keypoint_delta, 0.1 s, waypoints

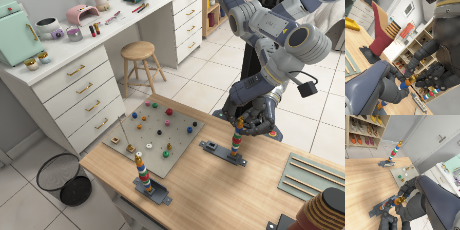R 149 458 418, 0 100 0, -100 0 1, 22, tips 15 28 124, 24 66 126, 6 65 125, -10 39 64, -21 38 58. L 151 497 421, -93 18 -32, -32 0 95, 5, tips 16 -34 124, 16 -63 125, 7 -45 63, -10 -43 56, -22 -41 51. Base. Camera 652, -7 71 70, 100 9 0

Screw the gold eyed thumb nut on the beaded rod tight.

R499501500497499503506500497t500500500i500500500m500501500r500501501l500501501 L500500500502501495498501505t501486495i502514496m500500500r501501500l501501500 B500500500
